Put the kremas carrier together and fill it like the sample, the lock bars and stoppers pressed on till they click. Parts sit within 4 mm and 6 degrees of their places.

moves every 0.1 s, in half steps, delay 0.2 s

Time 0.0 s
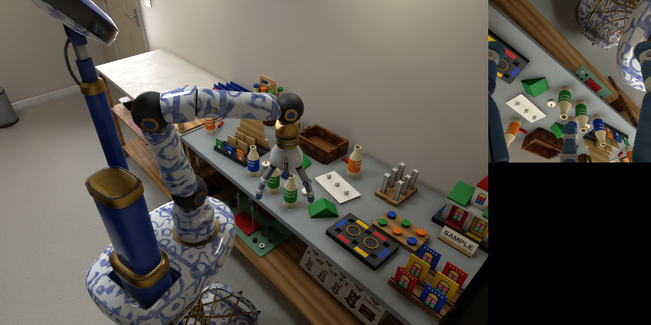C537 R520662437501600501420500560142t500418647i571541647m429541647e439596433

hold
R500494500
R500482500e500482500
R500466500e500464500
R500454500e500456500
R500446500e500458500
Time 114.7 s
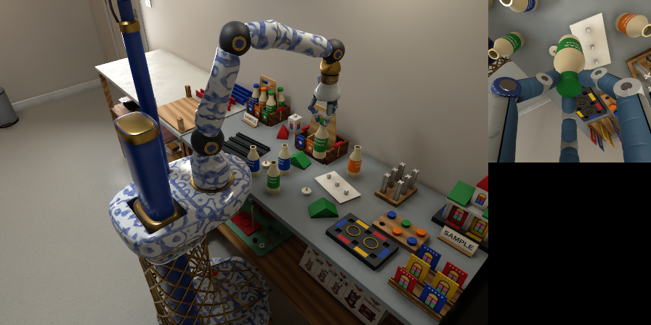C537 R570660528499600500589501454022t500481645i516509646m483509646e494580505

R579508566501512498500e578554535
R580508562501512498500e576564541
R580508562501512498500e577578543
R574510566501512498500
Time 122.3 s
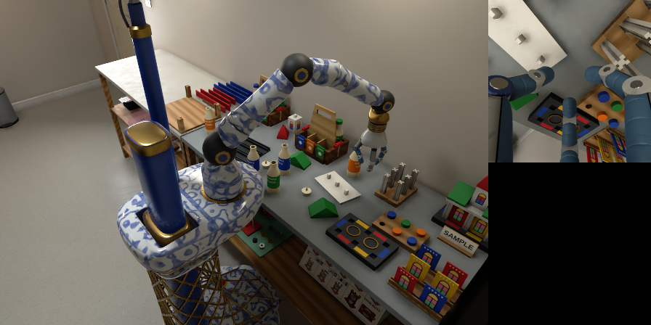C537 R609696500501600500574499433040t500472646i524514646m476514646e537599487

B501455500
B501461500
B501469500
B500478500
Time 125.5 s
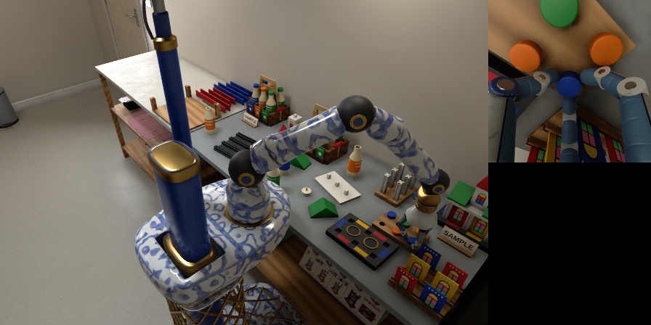C537 R627726439501600500575499434027t500478646i519511647m481511647e565612449

Rt500505498i494496497m507496497
Rt500510495i487493493m513492493
Rt500515493i483490490m518490490
R500496500
R498474504t500513494
R492448508502498501500
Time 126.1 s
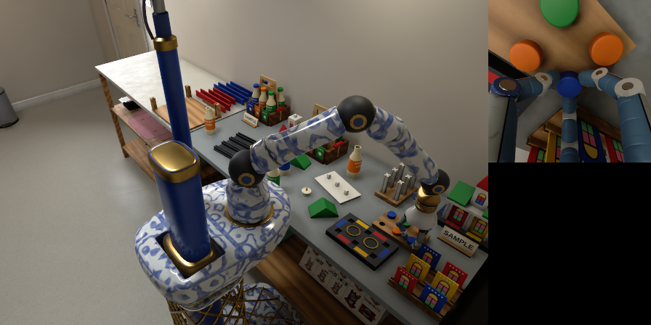C537 R627726439501600500575499434023t500480646i517510646m483510646e565612449

R469436526502488501500
R446438547500480500500
R431444560500478500500
R425448564499478502500
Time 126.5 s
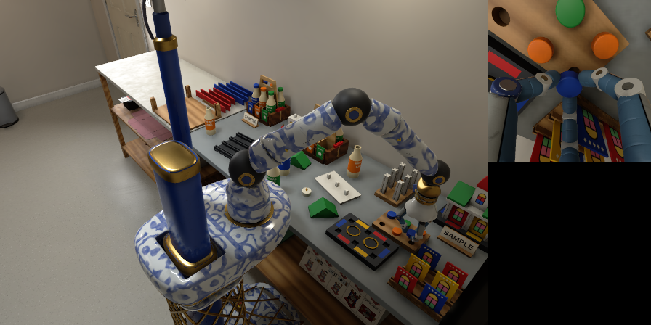C537 R623715442501600501579500438023t500480646i517510646m483510646e557601451

R425452564499480502500
R425454564501482503500
R424454563501482503500
R421456564501480503500
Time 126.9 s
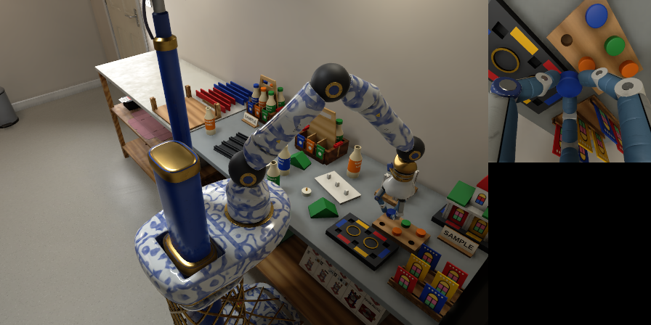C537 R607704457502600500587499452023t500480646i517510646m483510646e542588457

R419462568501480503500
R419468568499480502500
R418476567499480502500
R415480568501482503500
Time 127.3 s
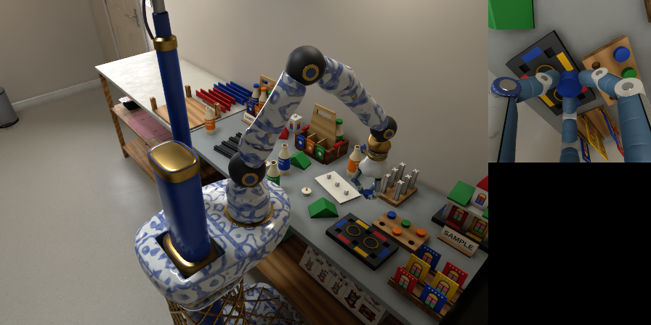C537 R590695471501600501594499465023t500480646i517510646m483510646e526579460

R416484567501482503500
R413488568501482503500
R413492568501482503500
R415494568502482501500i485491492m516489491
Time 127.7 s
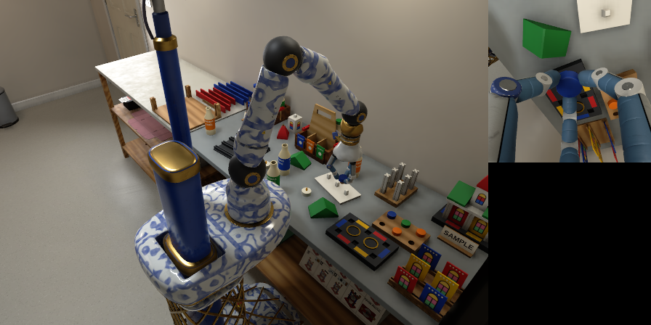C537 R571691486501600500598499478023t500480646i517510646m483510646e513575461

R415494568502482501500
R413496568501482503500
R413496568499482502500
R412496569499482502500
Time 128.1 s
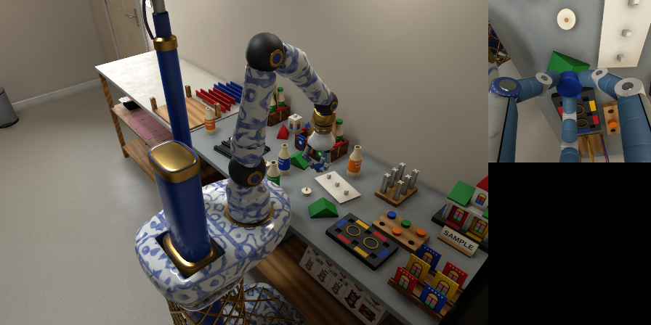C537 R553690500501600501600499492023t500480646i517510646m483510646e505574462

R413496568501482503500
R413496568501482503500
R412496569502480501500
R412496569502480501500
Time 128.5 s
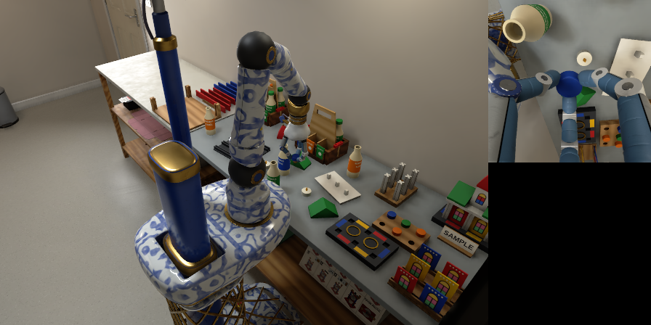C537 R532689517501600500600499507023t500480646i517510646m483510646e501573464

R412496569501482503500
R415496568501482503500
R421496564501482503500
R428498557501484503500e517510537
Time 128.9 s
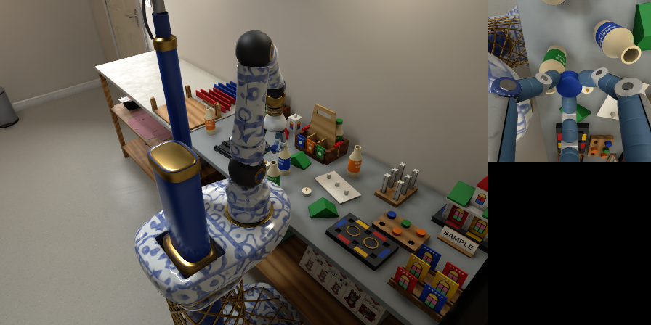C537 R515688530501600500598499520023t500480646i517510646m483510646e502575470

R442502545502486501500e516510535
R458504532502490501500
R477504519
R493500506
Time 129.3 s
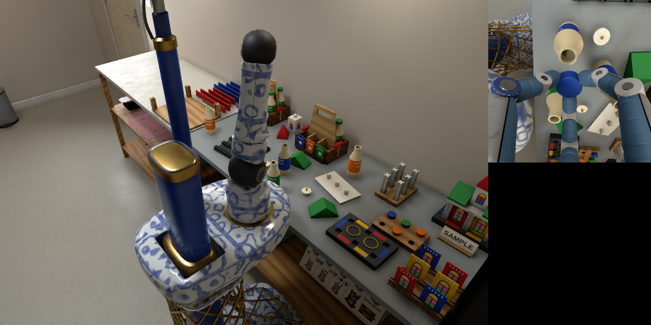C537 R500689542501600500595499532023t500480646i517510646m483510646e504577477

R500500500501500503500
hold
hold
Rt500517492i480488488m520487487
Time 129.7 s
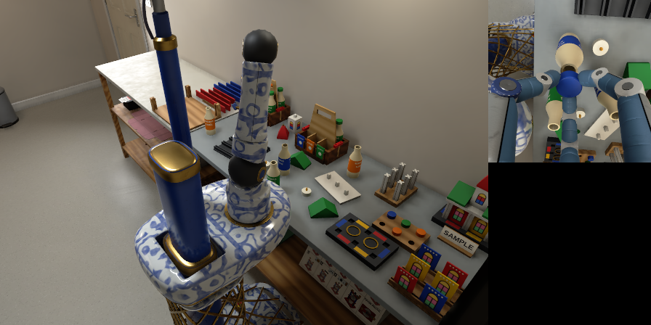C537 R499689543500600501595500532023t500480646i517510646m483510646e505577478

R501502498t500528483i467480474m533480473
R501506498t500536474i459476460m541475459
R502510501t500537473
R502510501t500536474i460476460
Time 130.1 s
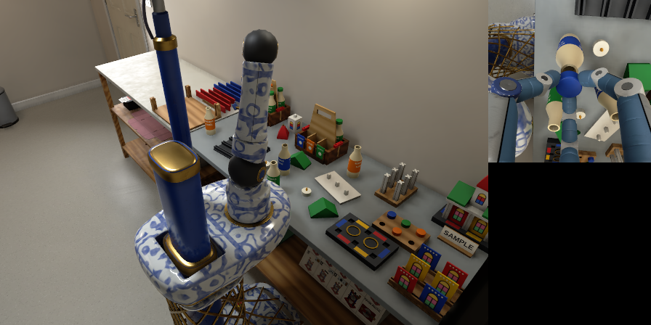C537 R499689542499600501595500532022t500480646i516509645m484509645e505577478

R500508500m541475459
R498508499i460475460
R500508500
R500508500
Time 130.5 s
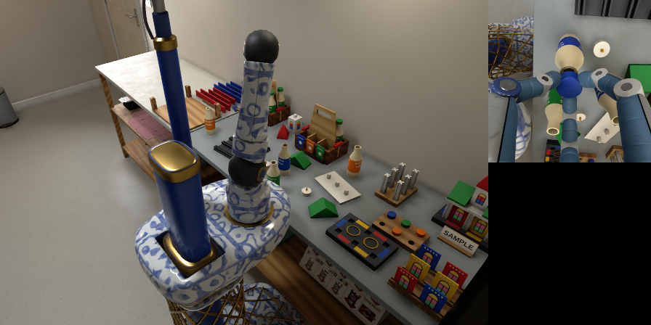C537 R499691543499600501595500532021t500481645i516510645m484509645e506578480

hold
R500502500
hold
hold
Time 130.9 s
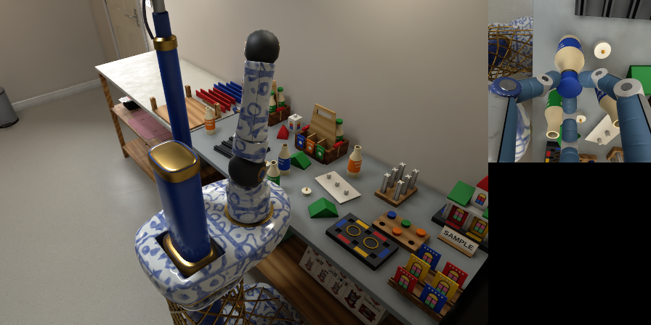C537 R499693543499600501595500532021t500481645i516510645m484509645e506578481

R501506498
R501514498
R500518500
R500518500
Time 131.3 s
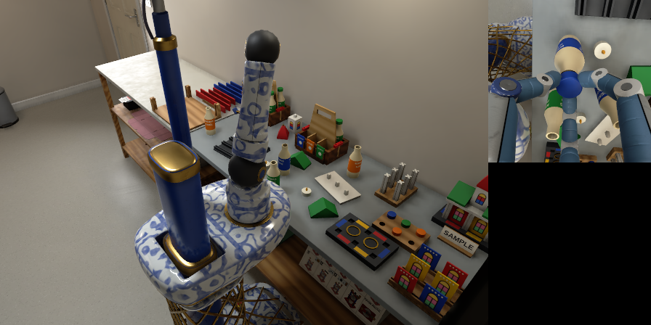C537 R500694542499600501595500532021t500481645i516510645m484509645e507578481

R500520500
R500526500
Rt500535475i460476460m542476460
R500524500
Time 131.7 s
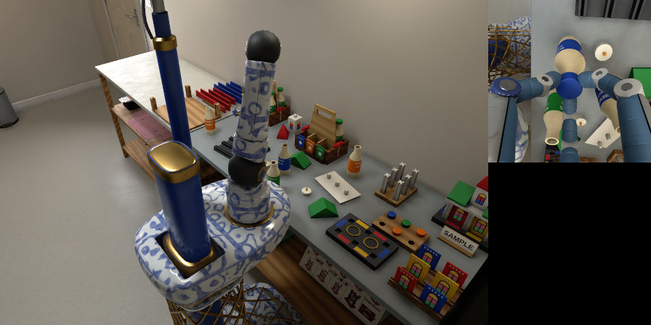C537 R499696542500600501595500532021t500482644i515510644m484509644e507579483

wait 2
R503498499t500531481i464478468m538478468
R504468502t500527484i467480474m534480473
R515436511t500525486i469481477m532481476
R529414519t500524487i471483479m530483479
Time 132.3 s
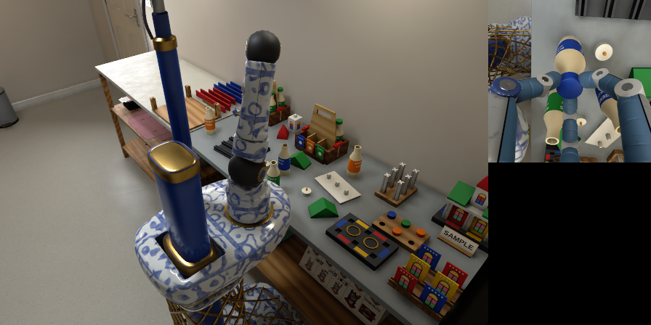C537 R500695542499600501595500532021t500481645i515510645m484510645e506578481

R544414534t500523488i472484480m528484480
R557422546500502500500t500522488i473484481m527484481
R565432551t500521489i474485482m526485482
R568442555i475485483m526485483
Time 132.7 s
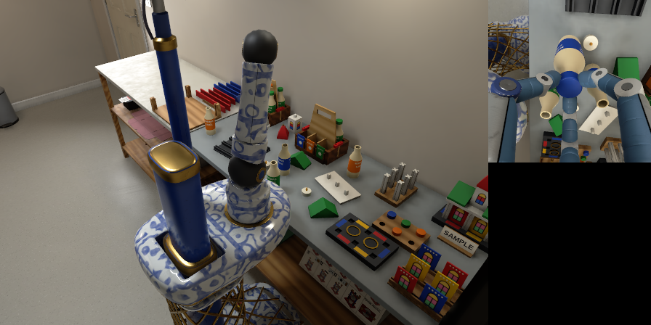C537 R507677548499600501595500532022t500481645i516510645m484510645e506577476

R571450558
R572458561t500520490i475486484m525486484
R576468562i476486484
R578478563e549542553
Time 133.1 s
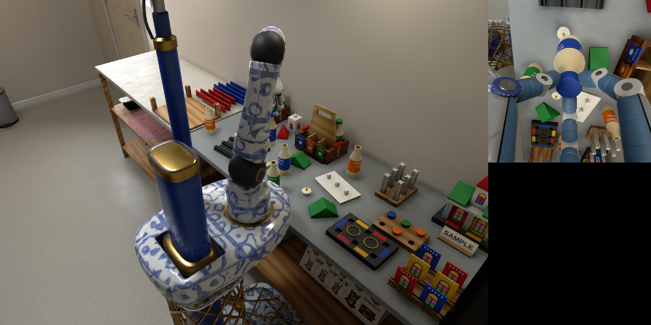C537 R522665560499600501595501531022t500480645i516510645m484510645e513581484

R581492565501502498500e551550558
R584504563
R582516563
R579526559
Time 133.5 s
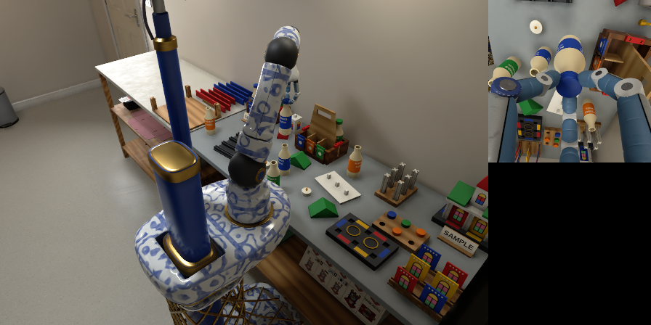C537 R540661574499600500595501531022t500480645i516510645m484510645e524592497

R571532554
R561534545
R543532533
R528528521
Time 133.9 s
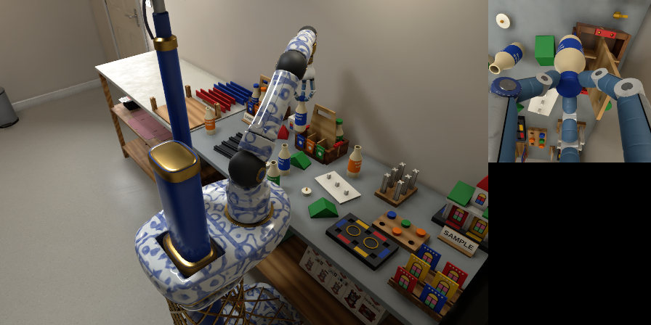C537 R557667586499600500595501530022t500480645i516510645m484510645e531608510

R513516510
R503504503501500498500
hold
hold
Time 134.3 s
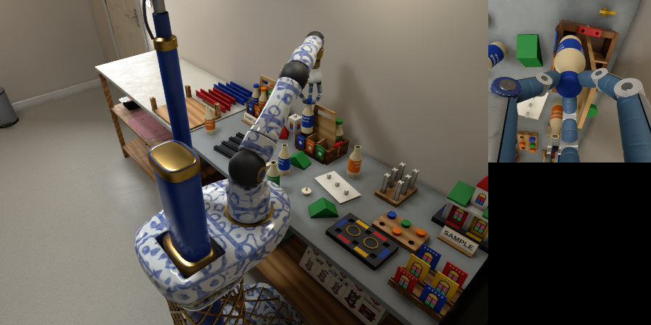C537 R563672589499600501595500531022t500480645i516509645m484510645e533613514

R500498500i476487485m524486485
hold
R500498500
R504500502
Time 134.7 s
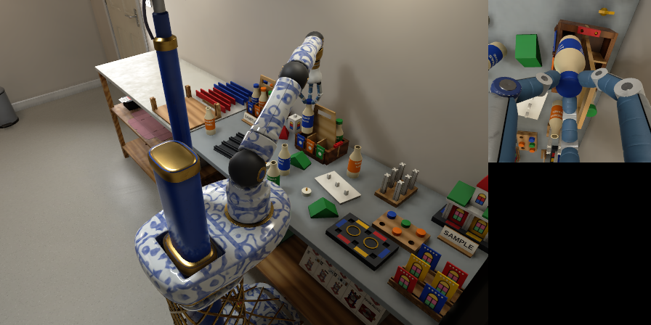C537 R562672590500600501595500530022t500480645i516510645m483509646e532613514

R505502504
R505504504
R504506502
R503508499
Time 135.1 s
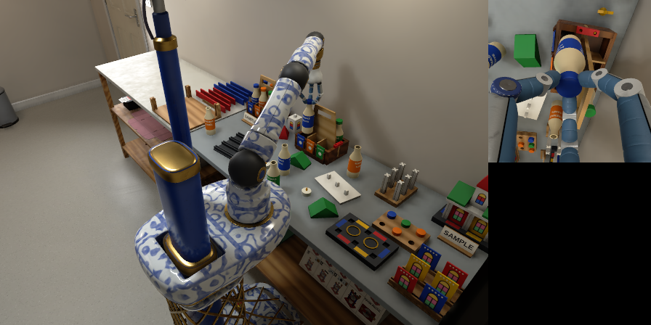C537 R563673590500600501595500531022t500480645i516510645m483510646e533615515

R500508500
R500508500
R500508500
R501508498
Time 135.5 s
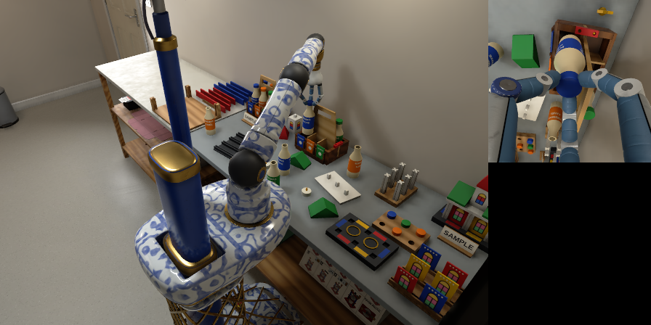C537 R563675591500600501595500530022t500480645i516510645m483510646e533615515

R498508499
R498506499
R500506500
hold
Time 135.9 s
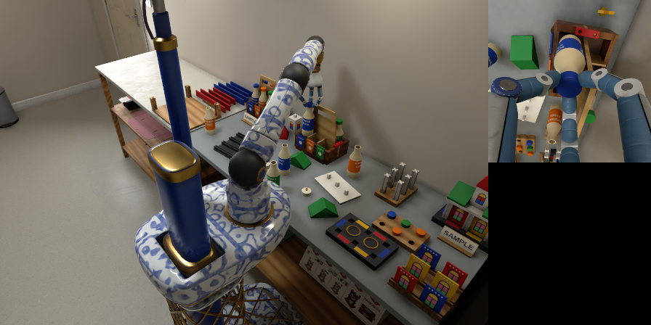C537 R563677591500600501595500530022t500480645i516510645m483510646e533615515

hold
hold
R499520497
R501542498
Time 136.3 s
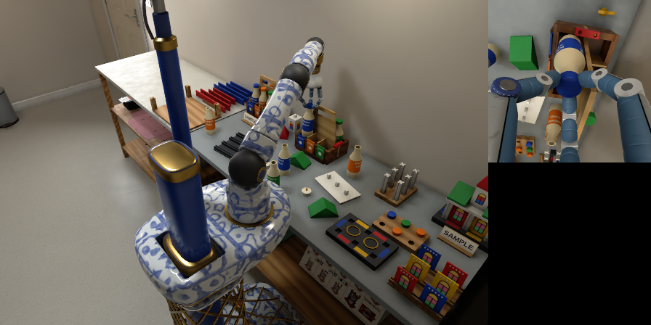C537 R564678591500600501595500530022t500480645i516510645m483510646e533615515

R500548500
R500544500t500516493i482489490m519489489
R501534498t500505498i494496497m507496497
R501524498t500499500i500501500m499500500
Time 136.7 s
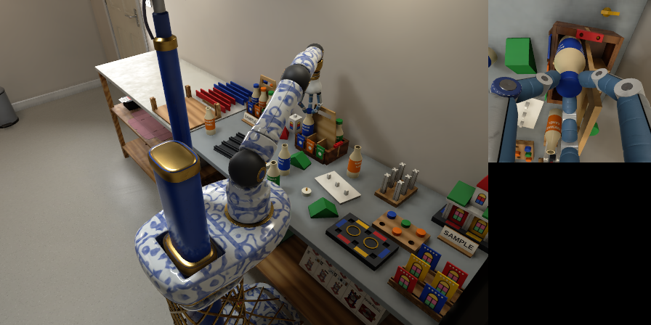C537 R563688591500600501595500530022t500480646i516510646m483510646e535617515

R498512499i501501500m499501500
Rt500499500m499501500
Rt500498500i501501500m498501500
Rt500497500i502501500
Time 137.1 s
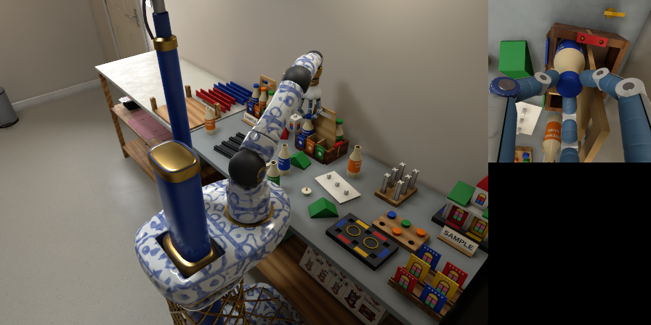C537 R563691590500600501595500530026t500479646i518511646m481511646e535617515

Ri502501499
Rt500500499m499500500
R501494498t500499500i502501500m498501500
R501472498i502501501
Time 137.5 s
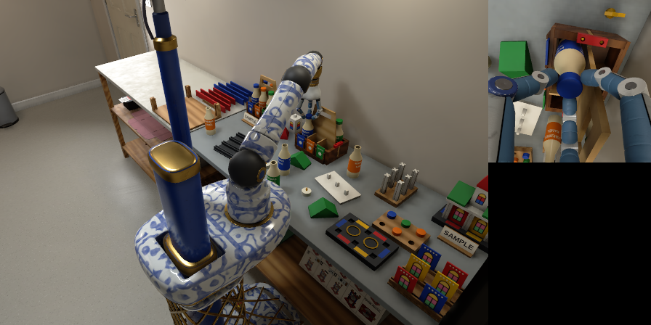C537 R563691590500600501595500530031t500476646i519512646m480512646e535617515

R501446498t500498501i502500501
R502426490i502500501
R506420474500498500500t500497500i503501500m497502500
R520442443500494500500t500497500e512444446
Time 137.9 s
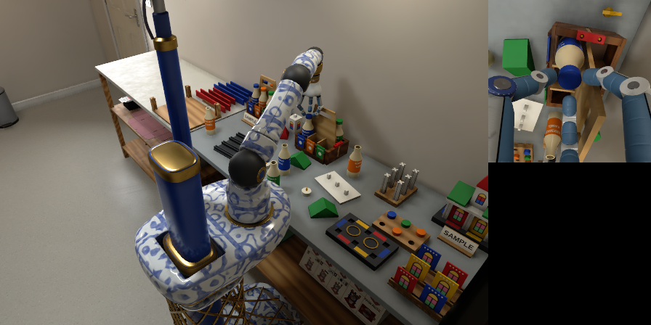C537 R564683590500600501595500530034t500475646i521513646m478512646e534614514

R532474414500492500500i502501500e521434424
R540496400499492502500
R541508402499494502500
R546516406498494499500
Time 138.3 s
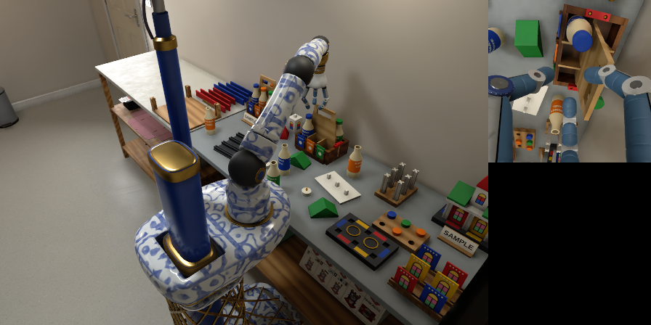C537 R570674573500600501594499535040t500472646i524514646m475514646e537601499

R549520408498494499500
R551524411499494502500
R552526411499494502500
R552526413500494500500
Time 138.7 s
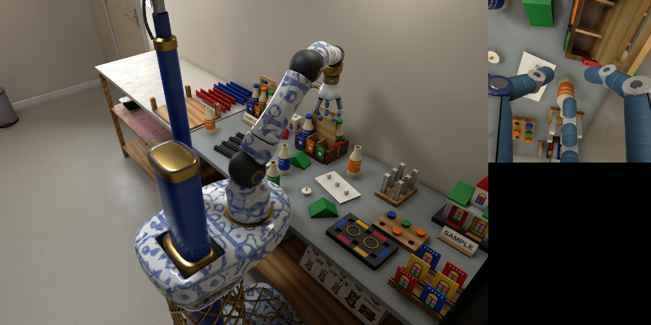C537 R578678555501600501592499539040t500472646i524514646m475514646e539594486

R551526411498494499500
R549526410498494499500e518494453
R549526410500494500500
R551524411500494500500
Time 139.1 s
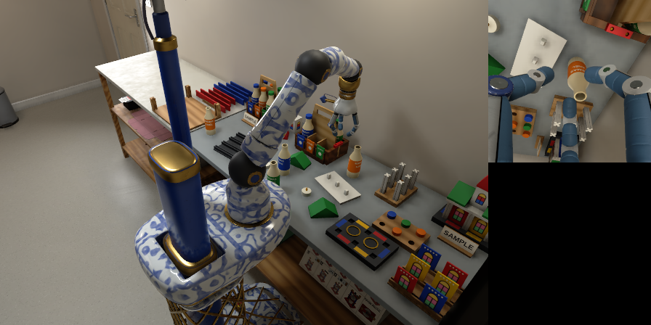C537 R589684535501600501590499543040t500472646i524514646m475514646e542591475

R550524412500494500500
R549526410498494499500
R549526410498494499500
R550526412500494500500
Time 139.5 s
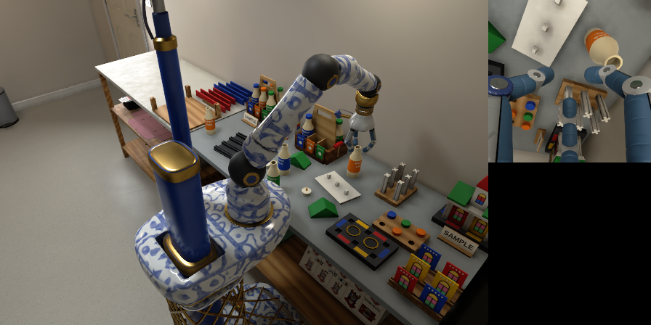C537 R602690513501600501588499548040t500472646i524514646m475514646e546592466

R550528412500494500500
R551528411500494500500
R551528411500494500500e528524455
R550530412498494499500e529526456
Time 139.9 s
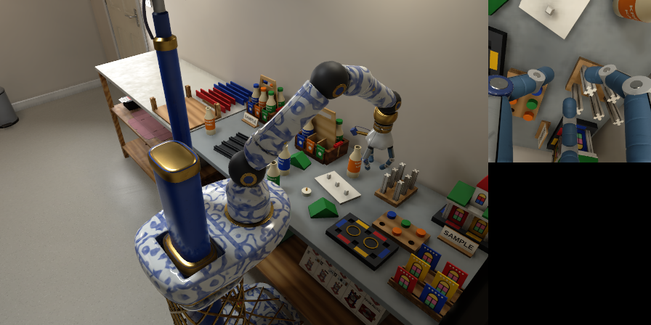C537 R611696496500600501585499552040t500472646i524514646m475514646e551595458

R550530412498492499500
R550532412500492500500
R548532412501494498500
R548532412499494497500
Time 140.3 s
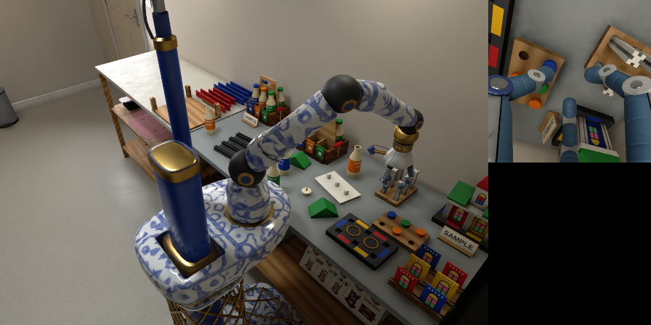C537 R622702476500600501583499556040t500472646i524514646m475514646e557601448

R546530415498494499500
R543530423500494500500
R539530432501494498500
R528530449
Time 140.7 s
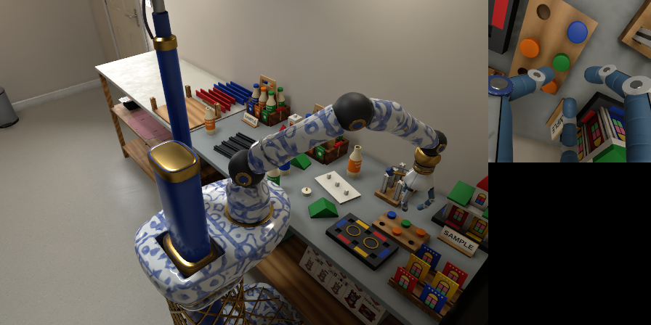C537 R632709457500600501580499560040t500472646i524514646m475514646e563610440

R518528467
R509518484498500499500
hold
hold
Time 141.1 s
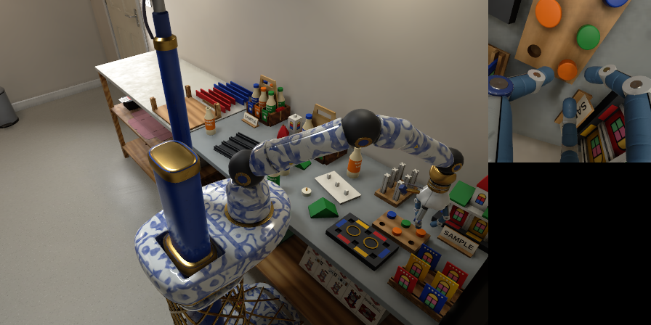C537 R638715447500600501579499562040t500472646i524514646m475514646e566617437

hold
hold
hold
R500522500
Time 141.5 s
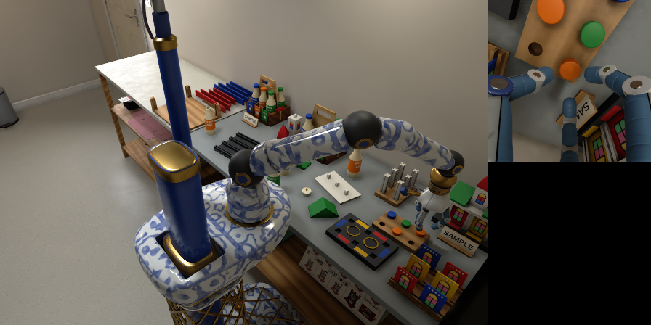C537 R638716447501600501578499562040t500472646i524514646m475514646e566616437

R500546500t500502500i498499500m502499500
R502548501t500504500i496498500m504498500
R500538500
R500520500499500497500t500504500i496498500m504498500
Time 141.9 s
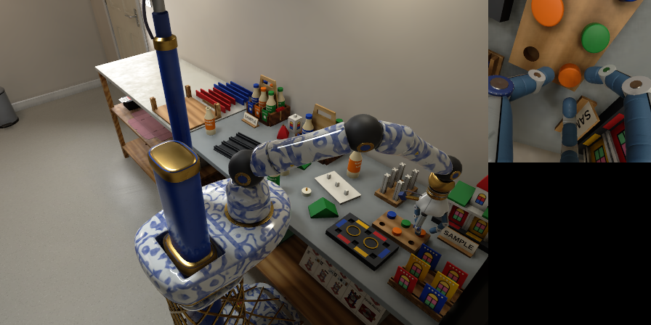C537 R638723447500600501578499562037t500474646i523513646m477513646e568620437

R500506500t500504500i496498500m504498500
Rt500504500i496498500m504498500
Rt500504500i496498500m504498500
R500500500t500499500i501500500m504497500
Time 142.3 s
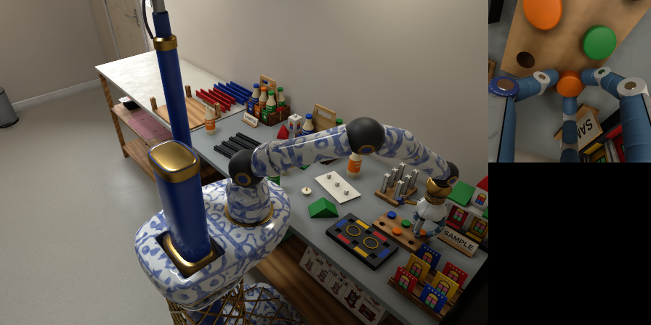C537 R638726447502600500578499562027t500479646i518511646m481511647e569621437

Rt500504498i494496497m506496497
Rt500510496i488493494m512493494
Rt500515493i482490490m516491490
R500496500t500514494i483491491m515491491
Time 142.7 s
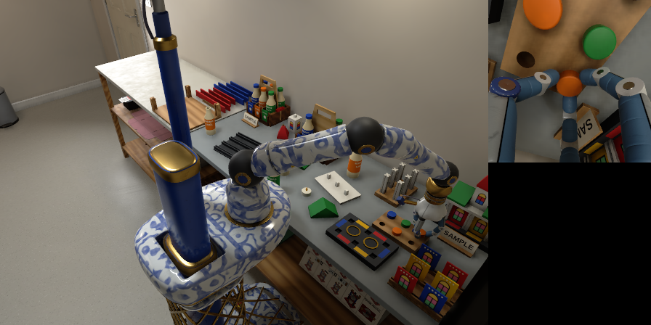C537 R638726447502600500578499562024t500479646i518510646m483510646e569621437

R499476502t500513494
R497452507500498500500
R487442531502490501500e481466503
R478442558502484501500e479460513
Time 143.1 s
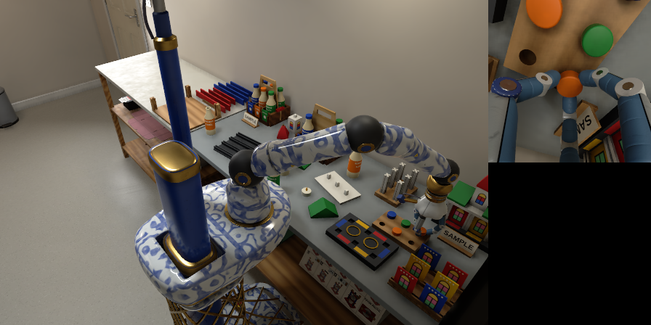C537 R638720448502600500578499562023t500480646i517510646m484510646e567618438

R471448575499482502500e478458526
R466452581499482502500
R465456583500484500500
R466456586500486500500
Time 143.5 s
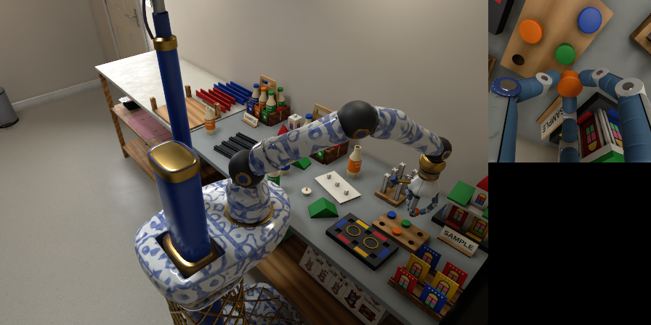C537 R632709463501600500569499572023t500480646i517510646m484510646e562609442

R466458586501486503500
R465460583501486503500
R465464583500486500500
R465464587500484500500
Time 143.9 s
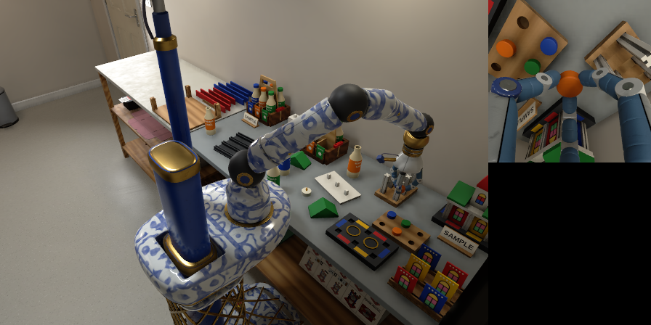C537 R624700481501600501561499579023t500480646i517510646m484510646e558602450

R465470587502486501500
R465474589502486501500
R464476591499484502500
R464478591499484502500e497502538
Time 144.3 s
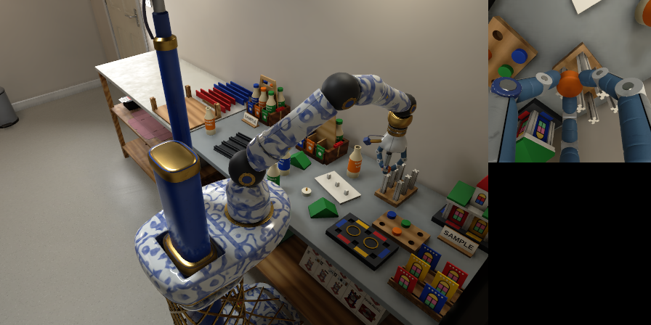C537 R617693501501600501552499585023t500480646i517510646m484510646e555599459

R464484591500486500500e498506536
R465486589500486500500
R468488582502486501500
R472492573502486501500
